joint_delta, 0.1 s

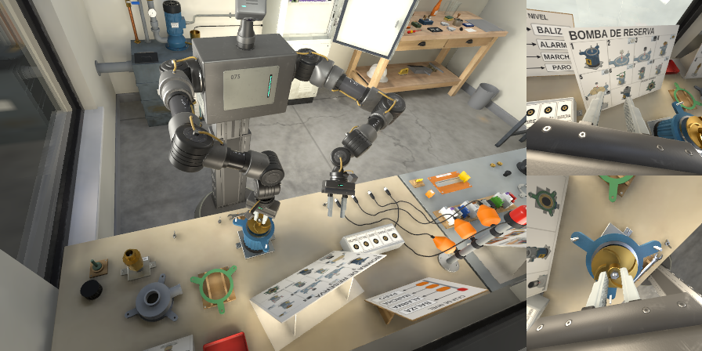R joints 94 9 -111 92 -70 4 37, 515 -75 193, -1 0 -100, -69 -72 0, 23. L joints 78 46 -95 115 -31 -44 -70, 617 179 259, 73 -31 -61, -39 -92 0, 36. Torso joints 872. Base. Camera 985 -350 1082, -57 31 -76, 36 93 11

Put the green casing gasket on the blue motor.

R513504508512491507505500 L500500500501500499500500 B500500500
